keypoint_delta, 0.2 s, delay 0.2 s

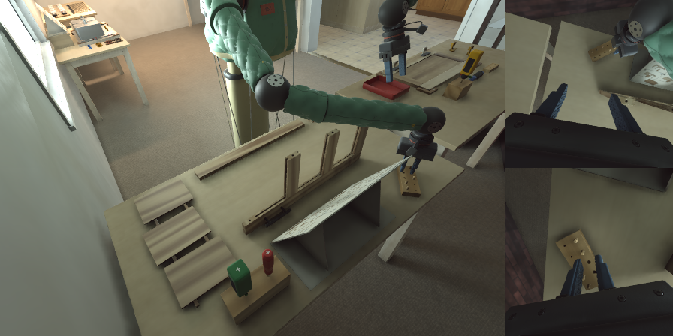R 531 690 670, 1 100 -5, -88 4 48, 22. L 498 428 900, 22 92 -32, -81 -1 -58, 71. Base. Camera 782, -5 69 72, 100 7 0

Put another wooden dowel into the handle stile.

R519516487496503510498499513 L500500500 B500500500
